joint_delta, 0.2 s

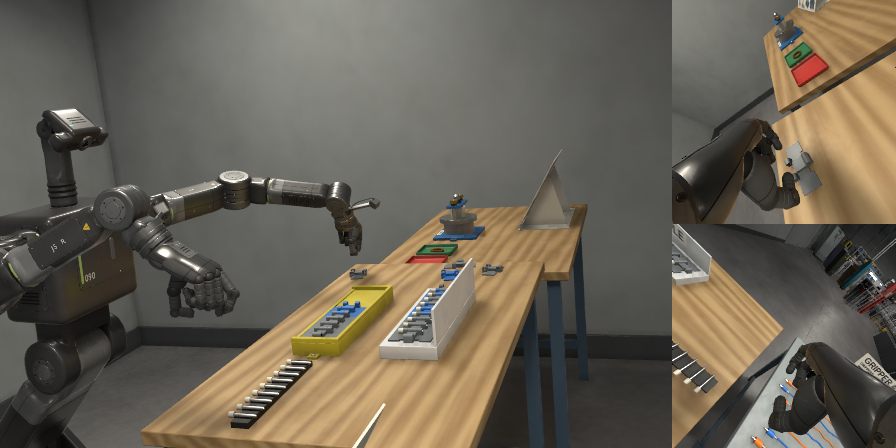R joints 94 55 -65 70 79 -78 4, 601 -399 232, 0 0 -100, 99 17 0, 21, tips 17 22 106, 17 73 107, 6 44 74, -10 40 66, -22 39 60. L joints 105 65 -118 55 67 -79 93, 460 702 66, 0 -1 -100, 15 -99 1, 22, tips 17 -21 106, 17 -72 107, 6 -43 74, -10 -40 66, -21 -39 59. Torso joints 291. Base. Camera 1253 -1412 580, -37 91 -18, 93 35 -11

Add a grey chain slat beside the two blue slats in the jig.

R500501500501500500500501t500500500i500500500m500501500r500500501l500500500 L455484504457512525517499t500500500i500500500m500500500r500500500l500500500 B500500500
